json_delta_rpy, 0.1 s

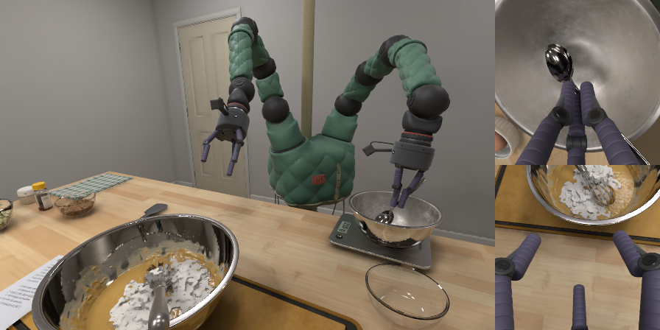R 495 -501 1135, 62 -39 -68, -23 -92 32, 80. L 627 -97 1023, 4 -24 -97, -93 34 -12, 8. Camera 1083 -587 1311, -93 23 -29, 26 96 -5

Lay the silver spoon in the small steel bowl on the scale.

{"left": {"position": {"x": 0.0, "y": -0.3, "z": -6.3}, "grip": 0.00}}
